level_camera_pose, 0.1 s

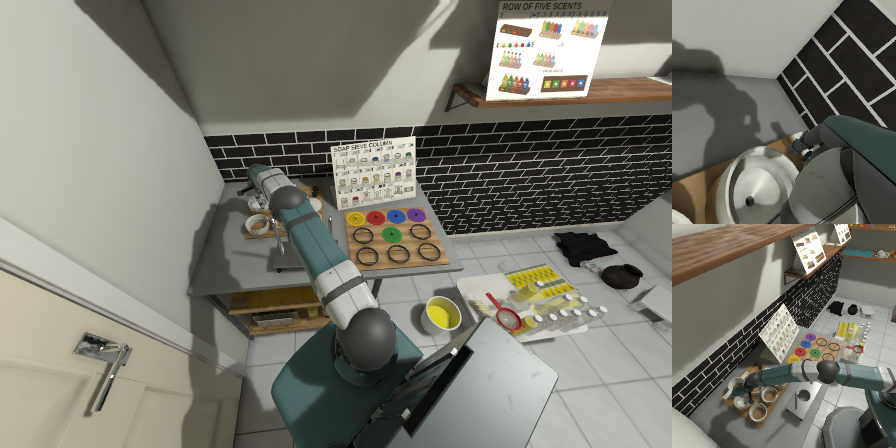R -365 715 784, 0 100 0, -52 0 85, 72, tips 15 -12 123, 16 105 124, 6 43 74. Base. Head -39 49. Camera 1598, 0 75 66, 100 0 0
R409679446500600500448500585072t500500500i500500500m500500500 B500500500 E500500

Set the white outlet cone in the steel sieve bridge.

R409681446500600500448500585072m500500501
